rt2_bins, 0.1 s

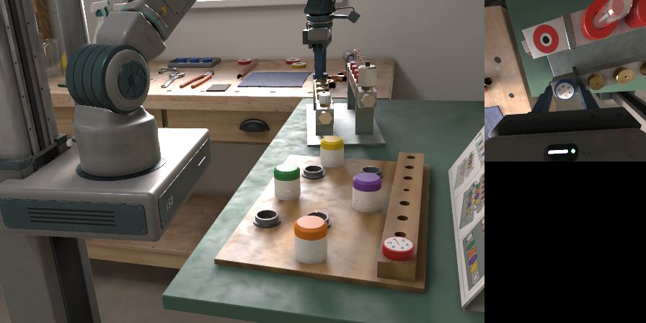R 386 567 103, 0 1 -100, -7 -100 -1, 51. Base. Camera 484 -824 397, -21 91 -36, 98 21 -6

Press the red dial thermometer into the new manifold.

0 128 128 128 128 128 128 137 128 128 128
